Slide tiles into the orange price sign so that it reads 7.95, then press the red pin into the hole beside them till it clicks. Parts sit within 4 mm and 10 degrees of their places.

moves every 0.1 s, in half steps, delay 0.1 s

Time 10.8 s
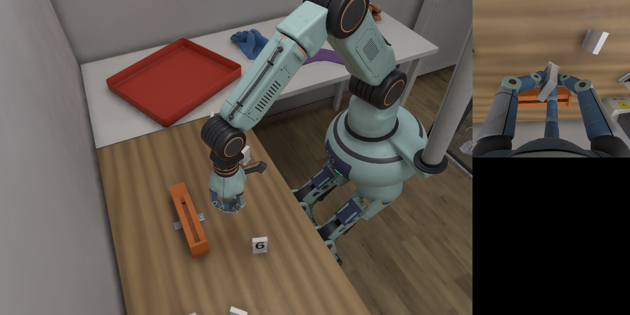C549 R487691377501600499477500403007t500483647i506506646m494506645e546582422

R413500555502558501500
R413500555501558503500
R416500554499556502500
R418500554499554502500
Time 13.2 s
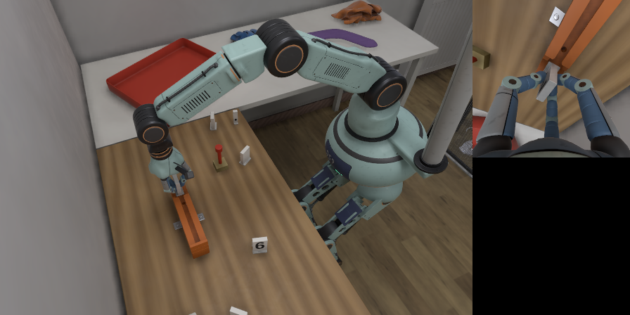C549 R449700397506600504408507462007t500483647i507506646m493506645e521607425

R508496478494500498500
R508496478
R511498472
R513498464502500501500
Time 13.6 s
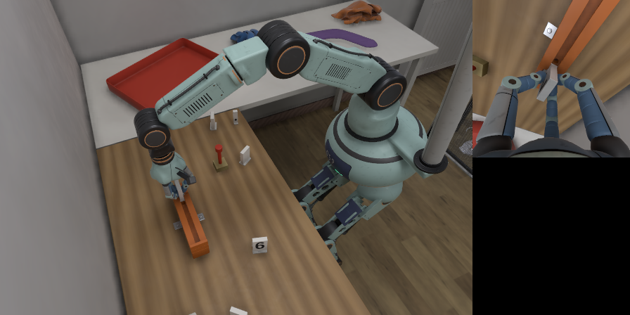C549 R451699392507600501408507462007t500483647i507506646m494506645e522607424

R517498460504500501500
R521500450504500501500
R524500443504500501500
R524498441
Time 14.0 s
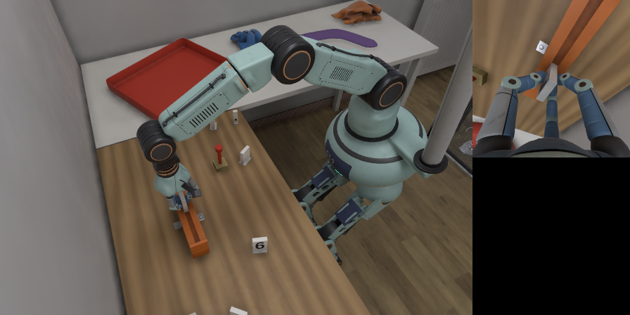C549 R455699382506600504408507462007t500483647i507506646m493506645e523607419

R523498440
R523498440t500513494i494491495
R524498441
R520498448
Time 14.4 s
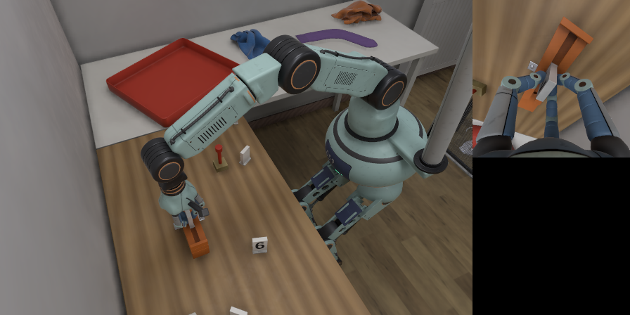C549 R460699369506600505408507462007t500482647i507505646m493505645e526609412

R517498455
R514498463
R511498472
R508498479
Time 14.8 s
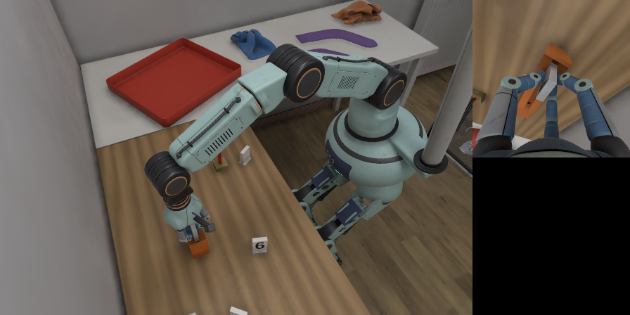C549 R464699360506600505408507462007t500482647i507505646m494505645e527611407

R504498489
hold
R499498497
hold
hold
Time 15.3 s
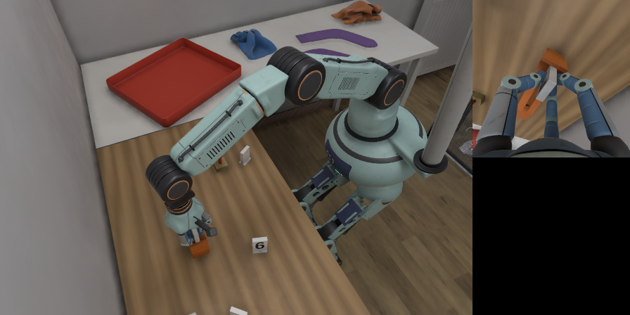C549 R465699358506600505408507462007t500482647i507505646m493505645e528612406

R501500498t500507497i497496498m504495497
Rt500501500i500500501m501500500
Rt500498500i502501500m498501500
Rt500496500i504502500m496502500
Rt500491499i513507500m488506500
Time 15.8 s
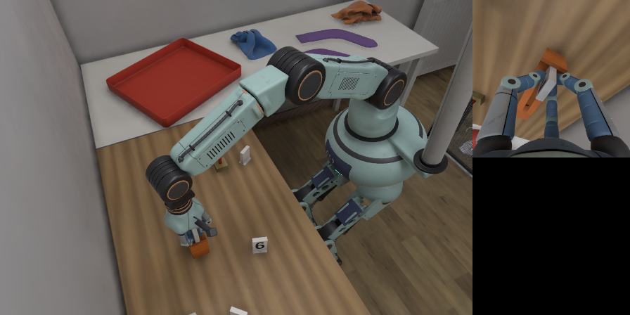C549 R465699358505600504408507462010t500480648i507506646m492506646e528612406

Rt500490499i515507500m486507500
Rt500496500i511505501m489505501
Rt500501500
R500492500t500503500
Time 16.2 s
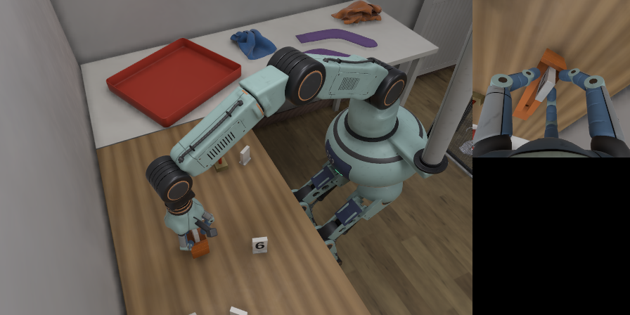C549 R465699358506600504408507462035t500471647i520512646m480512646e528612406

R500478500
R500454504
R501430509
R507424528500502500500
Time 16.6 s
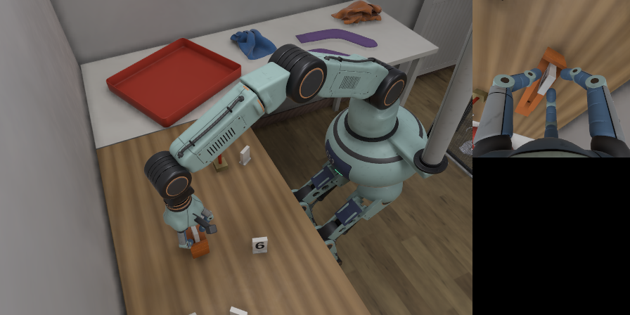C549 R465694358505600504408507462036t500474647i522513647m478513646e529610407

R513438556500504500500
R518460584500504500500
R523482603499504502500
R527496615499506502500
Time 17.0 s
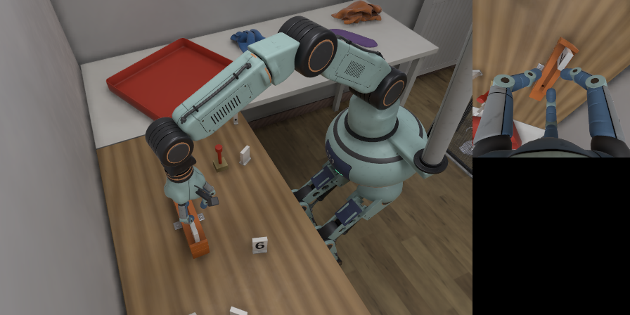C549 R467681370505600504407506464036t500474647i522513647m478513646e534597415

R528498624500506500500
R527498626500506500500
R529500626500506500500
R528500624502506501500
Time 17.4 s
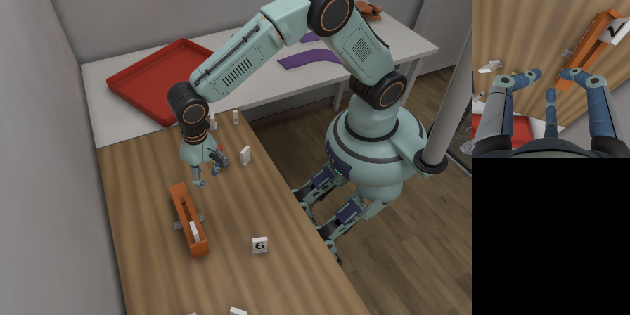C549 R473680396504600502405504468036t500474647i522513647m478513646e542582429

R527500626501506503500
R527500626499506502500
R529498628500506500500
R529498626502506501500
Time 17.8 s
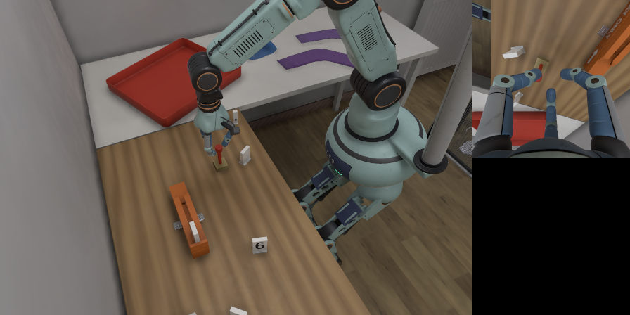C549 R479681424502600501404503472036t500474647i522513647m478513646e551574440

R527500626502506501500
R527500626500506500500
R527500626499506502500
R526500623501504503500
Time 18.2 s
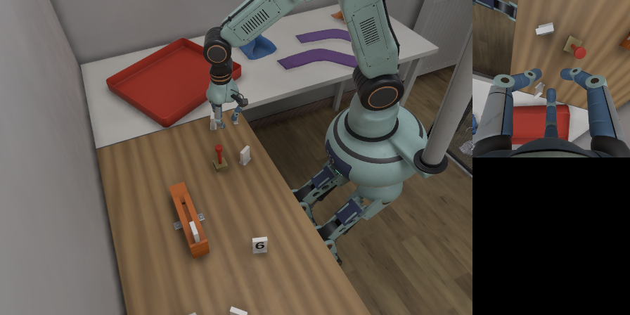C549 R485680452502600500403502477036t500474647i522513647m478513646e557570448

R526500617502504501500
R521510602502506501500
R518526588
R512544564500502500500
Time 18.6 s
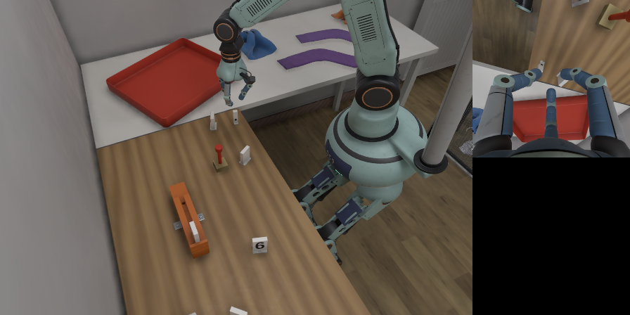C549 R491681477500600500402500480036t500474647i522513647m478513646e558569454

R506560534500502500500
R503558514
R500540504
R500522500
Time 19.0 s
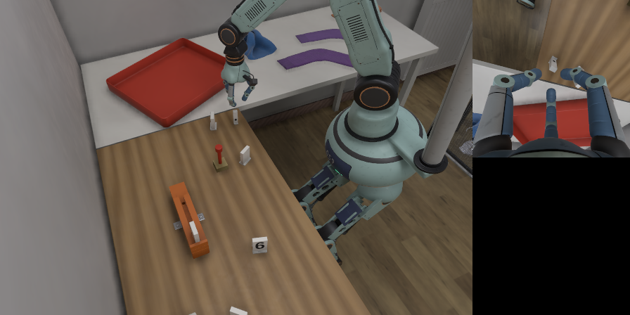C549 R493693486500600499402500482036t500474647i522513647m478513646e552572459

hold
R500502500
hold
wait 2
R497514501
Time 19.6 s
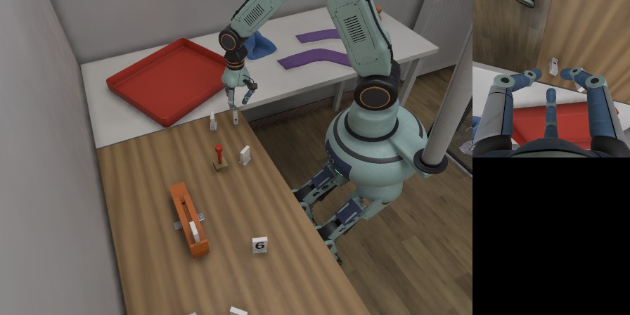C549 R493695486500600500402500482036t500474647i522513647m478513646e550573460

R495532502500498500500
R495550502
R497560501
R499550502
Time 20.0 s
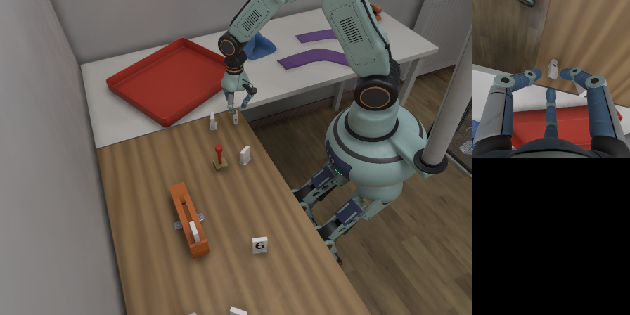C549 R492704487500600500402500481036t500474647i522513647m478513646e543577462

R500530500
R501514498
hold
hold
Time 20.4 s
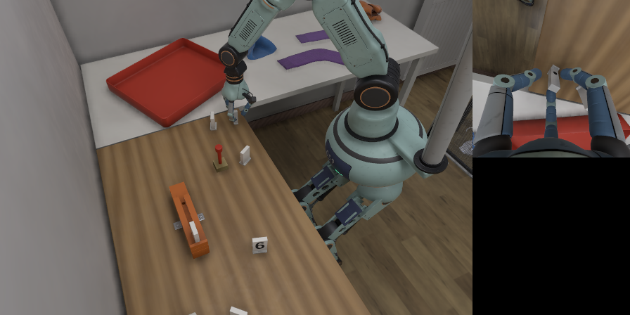C549 R492710487500600500402500481036t500474647i522513647m478513646e541579463

hold
Rt500512502i491494500m509495501
hold
Rt500515499i491495499m509495499
Rm505497499
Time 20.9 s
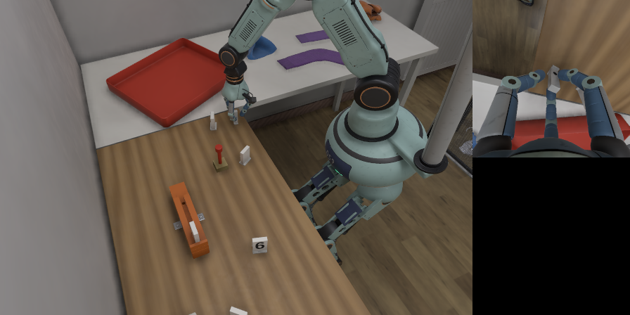C549 R492710487500600500402500481018t500484649i515508647m485509648e541579463

hold
Rt500504499i498499500m503499500
Rt500506498i497498500m504498499
Rt500507497i495497499m505497498
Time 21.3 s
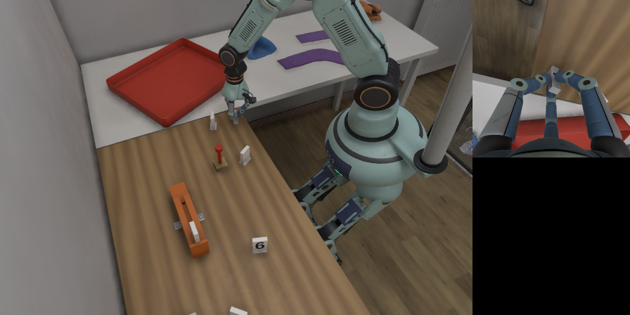C549 R492710487500600500402500481011t500491647i513508647m487508647e541579463

Ri494496498m505496497
Ri494496497m506496496
Rt500503498i494495496m506495496
hold
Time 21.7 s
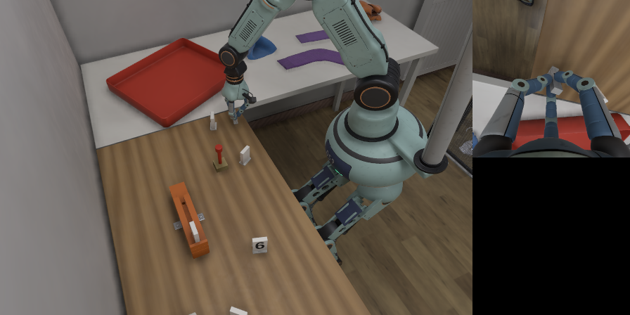C549 R492710487500600500402500481007t500493646i512507648m488507647e541579463

R500498500
R500486500
R500470500
R500444500
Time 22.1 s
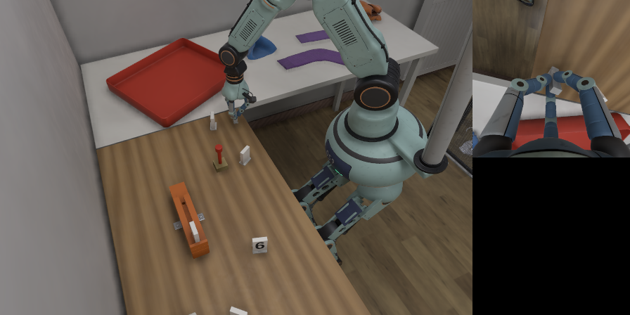C549 R492708487500600500402500481007t500492646i512506647m488506646e542579463

R498422495500496500500
R489420479500486500500
R479434460501476498500
R469460441501466498500
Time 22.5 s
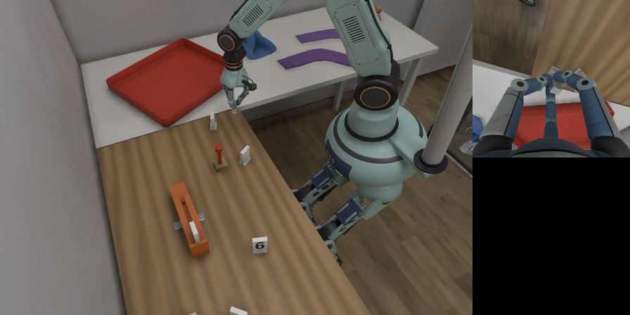C549 R491694485499600500403499476007t500492646i512506647m488506646e550573459

R461484428500458500500
R459498416500452500500
R455500410500446500500
R452500407498444499500
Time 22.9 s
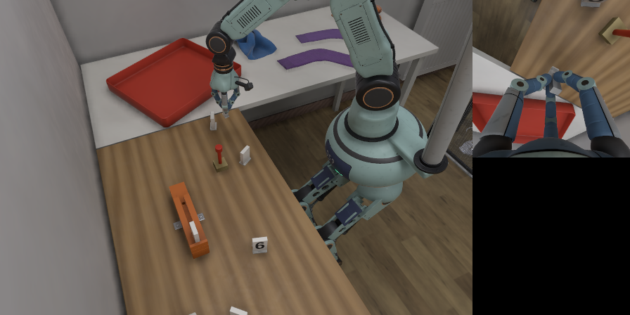C549 R483688470500600501414501448007t500492646i512506647m488506646e550573453

R454502408498446499500
R454502408497446501500
R452500405497444501500
R452500407499446502500
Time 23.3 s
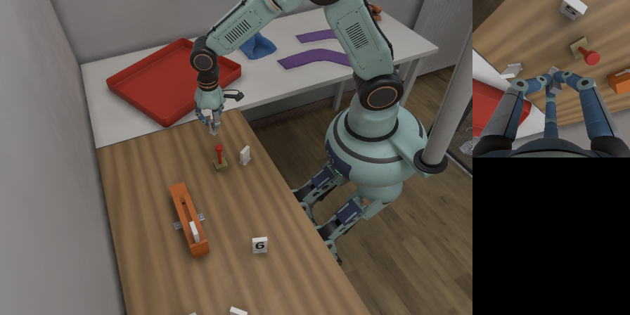C549 R472688446500600500448500415007t500492646i512506647m488506646e543578446

R454502408500446500500
R454500408498446499500
R454500408497446501500
R453500410497446501500
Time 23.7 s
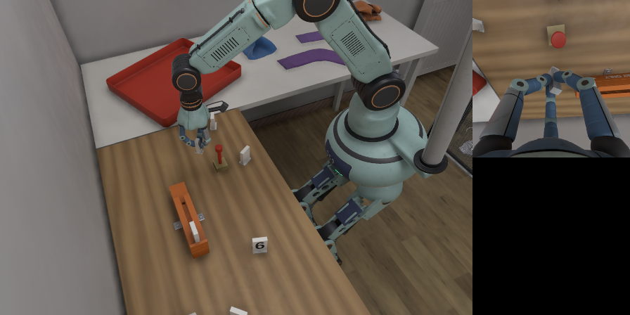C549 R462688426501600500487501401007t500492646i512506647m488506646e535585438

R454500412500448500500
R458502418500452500500
R466504432497460501500
R476512446497470501500
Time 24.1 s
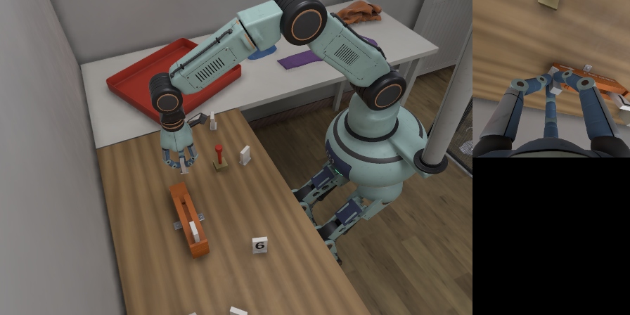C549 R453688409501600501521501402007t500492646i512506647m488506646e529592432

R485522456499478502500
R492526469499488502500
R499522487
R501512496
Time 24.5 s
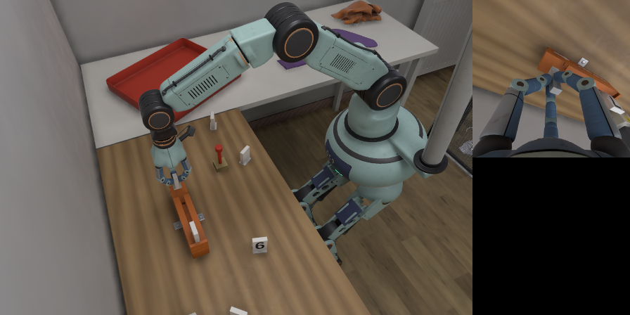C549 R450692399500600500538500407007t500492646i512506647m488506646e526599427

R500502500500500500500
R500500500
hold
hold
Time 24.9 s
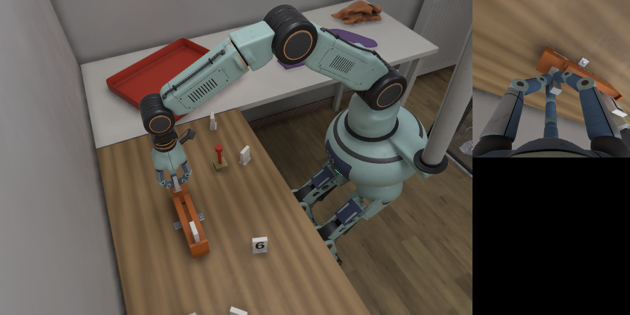C549 R450694398500600500538500407007t500492646i512506647m488506646e525600427

hold
hold
R503502499496498499500
R503504497491496495500
R503504497491498495500
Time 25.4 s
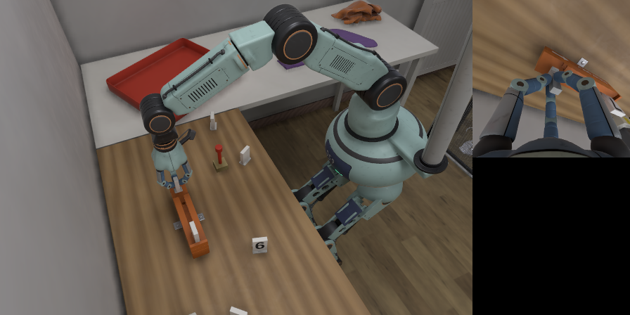C549 R450694398501600498539498408007t500492646i512506647m488506646e525599427

R503506497493498495500
R503508497
R500512500
R500512500
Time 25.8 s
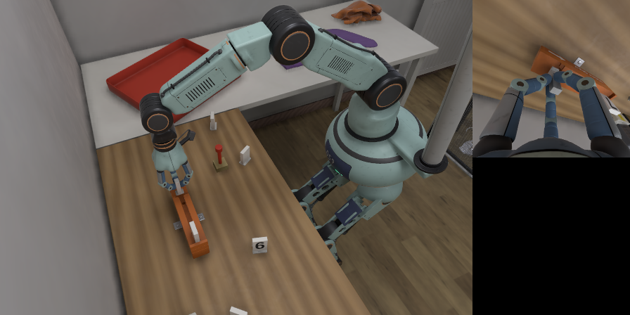C549 R451696397504600494540493409007t500492646i512506647m488506646e524600428

R500508500
hold
hold
R500500500
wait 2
Rt500490498i508505499m492505499
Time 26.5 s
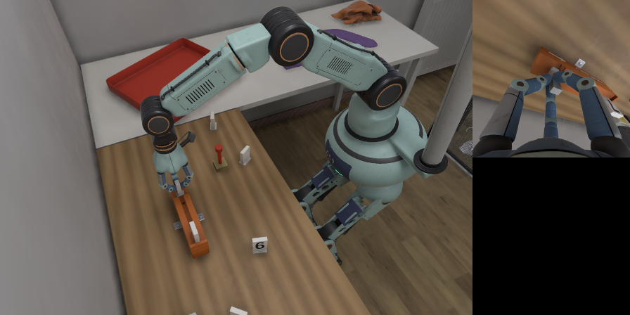C549 R451697397504600494540493409007t500492646i512506647m488506646e524601428

hold
Rt500490498i508505499m492505499
Rt500485500i509506500m491506500
Rt500490502i505504501m495504501
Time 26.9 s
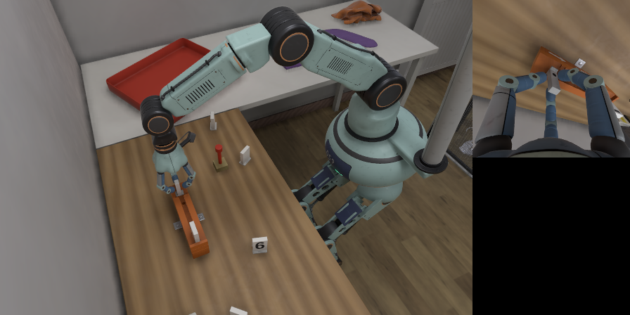C549 R451697397504600494540493409026t500481644i520510645m480510645e524601428

Ri502502501
Rm500500501
Rt500501501
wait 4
R500486500i499500500m501500500
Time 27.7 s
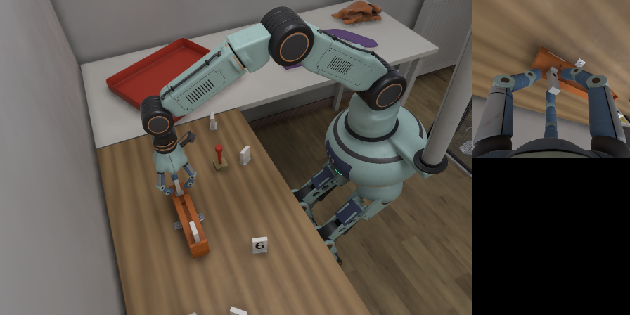C549 R451697397504600494540493409037t500474647i523513646m477513646e524601428

R500466500
R503440503
R512422509500496500500
R531426525500490500500
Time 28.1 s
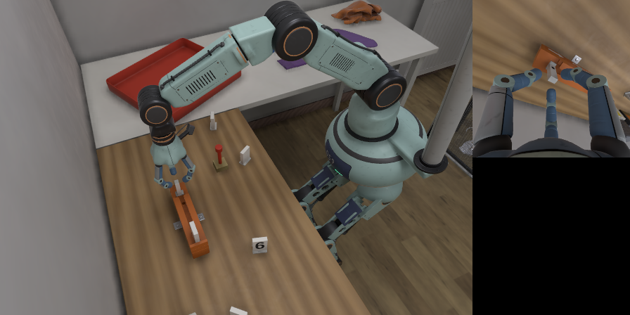C549 R451688398504600494540493409036t500474647i522513646m477513646e526598429

R551444541502484501500
R568470553502478501500
R581490563504474501500
R590498572503472503500
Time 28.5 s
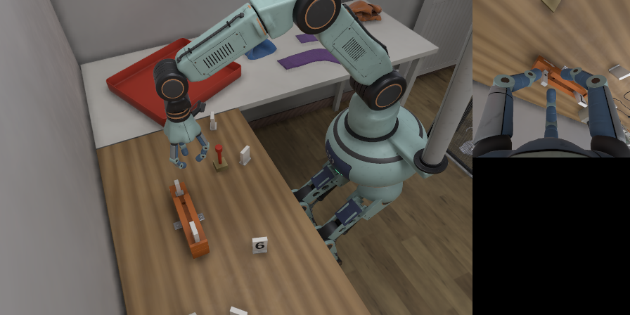C549 R463678408503600495552494415036t500474647i522513646m477513646e536585434

R594498574503470503500
R595498576504470501500
R594500574504470501500
R586504567504472501500
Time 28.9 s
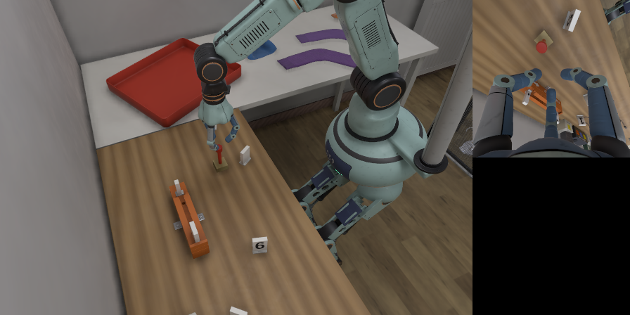C549 R483677424501600498570498429036t500474647i522513646m477513646e554572441

R576510559504476501500
R558532545503482499500
R541554533503486499500
R523566519
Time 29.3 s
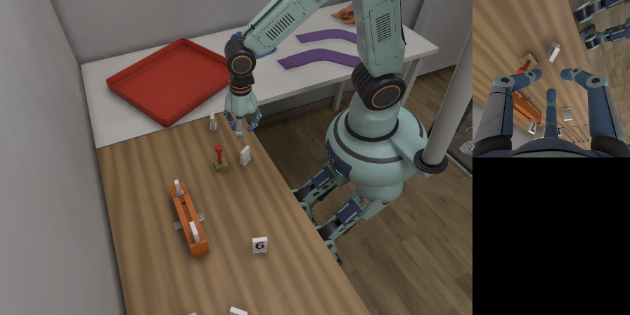C549 R499682436500600499581500441036t500474647i522513646m477513646e566566445

R508564507
R502548501
R500530500
R500514500
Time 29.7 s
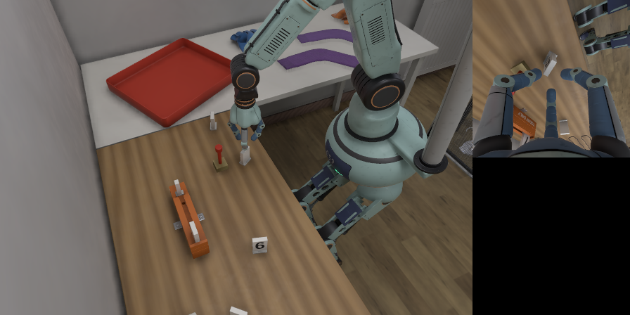C549 R501695438500600500582500443036t500474647i522513646m477513646e559569444

hold
hold
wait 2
R500500494500510500500
R500500483500522500500
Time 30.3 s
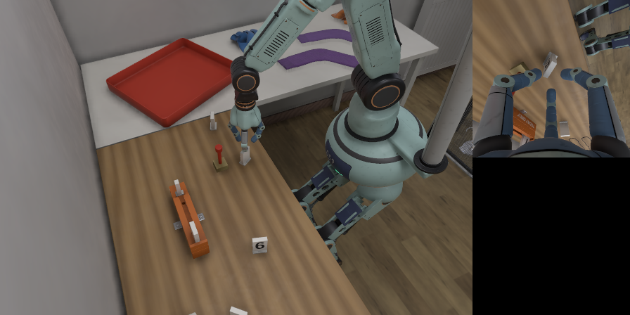C549 R501696438500600500582500443036t500474647i522513646m477513646e559569444

R501500468500544500500
R504500455500564500500
R506500445500578500500
R507500441500586500500
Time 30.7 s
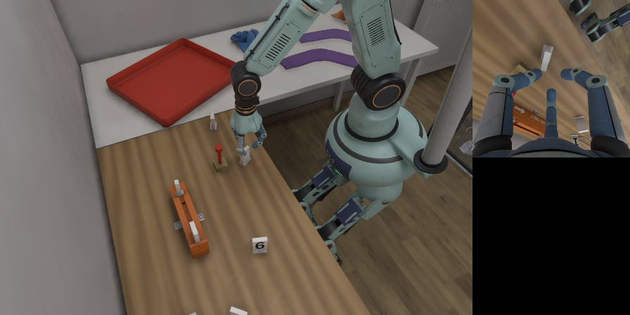C549 R501696431500600500560500420036t500474647i522513646m477513646e559569443

R505500440500590500500
R505500440500590500500
R506500438498590499500
R506500438497588501500
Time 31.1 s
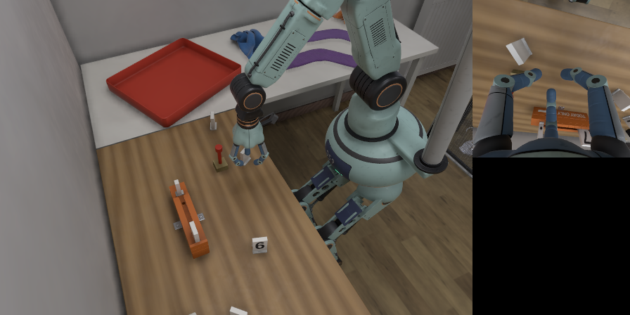C549 R502696418500600501498501400036t500474647i522513646m477513646e558570439

R506500438499590502500
R506500438500590500500
R506500438498590499500
R505500440498590499500
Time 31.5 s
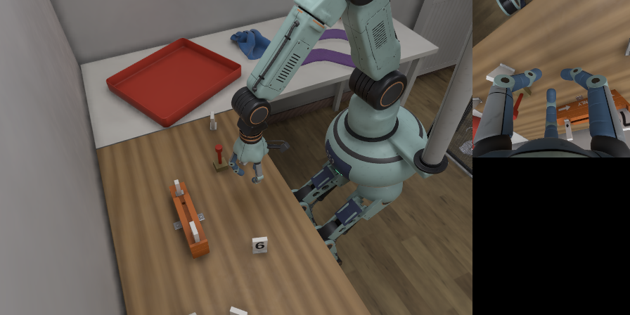C549 R504695404500600501436501423036t500474647i522513646m477513646e557571435

R505500440498590499500
R506500438499590502500
R506500438499590502500
R506500438498588499500
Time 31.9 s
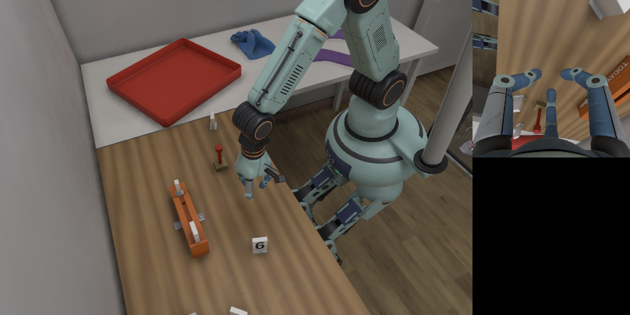C549 R505695391500600501402500480036t500474647i522513646m477513646e556574429

R505502440498590499500
R505500440500590500500
R506500438500590500500
R506500438499590502500
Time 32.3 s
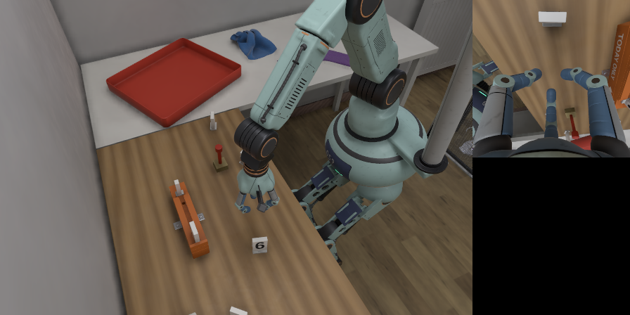C549 R507696378500600501411500546036t500474647i522513646m477513646e554577423

R505500440499586502500
R506500445498582499500
R505502453498570499500
R503500463500556500500
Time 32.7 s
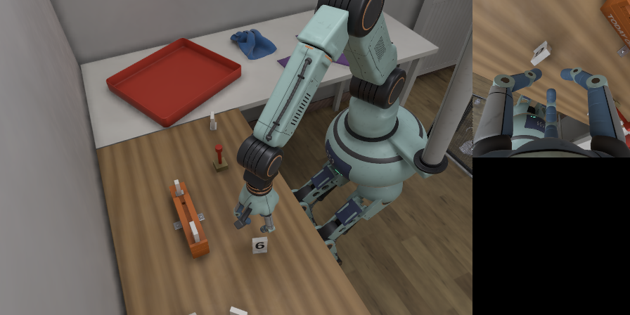C549 R508696364500600500457500590036t500474647i522513646m477513646e553580417

R503500475499538502500
R501500485499522502500
R500500494500510500500
hold
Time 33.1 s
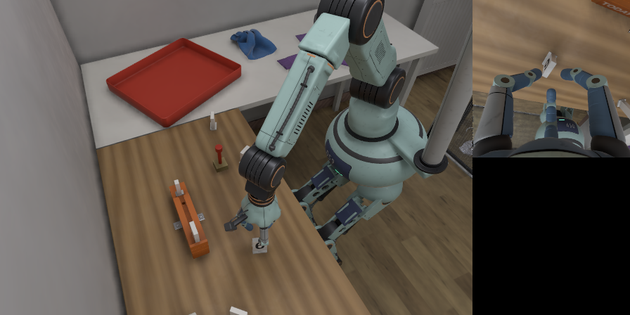C549 R509696358500600500487500599036t500474647i522513646m477513646e552582414

R500500500
hold
hold
R499486502
R498470506500502500500
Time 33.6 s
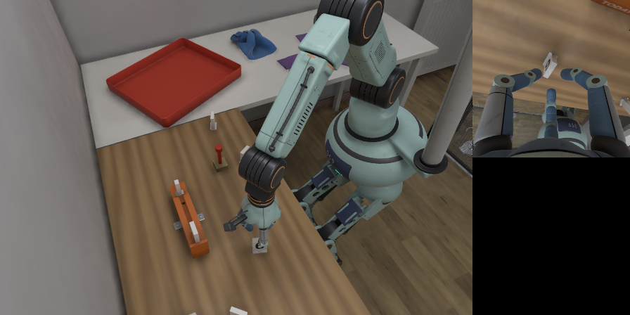C549 R509695358500600500488500599036t500474647i522513646m477513646e552582413

R493460523500510500500
R488458544500518500500
R482472566500526500500
R476490581500530500500
